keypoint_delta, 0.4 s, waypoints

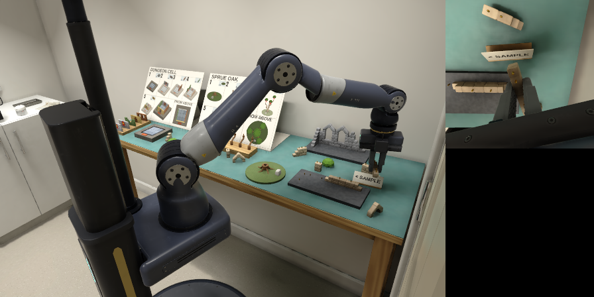R 443 509 795, 0 100 0, 94 -1 -35, 13. Base. Camera 598, -3 46 89, 100 7 0

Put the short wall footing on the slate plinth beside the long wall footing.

R424498541511500482488500516 B500500500
